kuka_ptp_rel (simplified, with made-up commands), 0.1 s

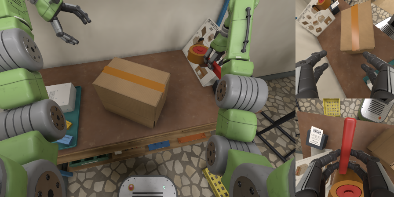R joints 12 38 70 11 75 -165 -48, 611 -314 306, -1 -1 -100, -36 93 -1, 16, tips 19 -14 146, 18 18 146, -18 12 145, -18 -20 147. L joints 22 76 35 5 109 -159 35, 668 280 439, 11 -56 -82, -84 39 -37, 90, tips 18 53 146, 18 -53 147, -18 -52 146, -18 53 147. Torso joints 672. Base. Head 0 55. Camera 110 -5 747, 57 0 -82, 0 -100 0

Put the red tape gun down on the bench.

R: PTP_REL {A1 0.01, A2 -0.06, A3 0.11, A4 -0.04, A5 0.02, A6 -0.02, A7 0.02}
R: GRIP(1.1)
L: PTP_REL {A1 0.01, A2 -0.06, A3 0.15, A4 -0.08, A5 0.03, A6 -0.03, A7 0.02}
L: GRIP(90.3)
SET_base({forward 1.9, left -6.4, turn_left 0.33})
